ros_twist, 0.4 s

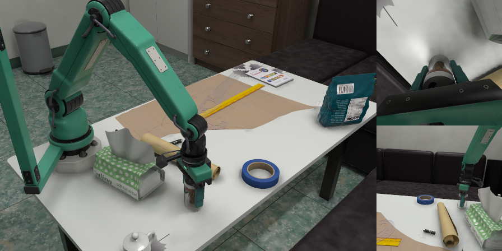R 390 -200 532, 0 0 -100, -50 87 0, 54. Camera 406 -965 1230, -3 85 -53, 100 4 0

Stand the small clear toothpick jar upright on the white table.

twist: {linear: {x: 0.000, y: 0.000, z: -0.001}, angular: {x: 0.00, y: 0.00, z: 0.00}}
gripper: {position: 0.076}
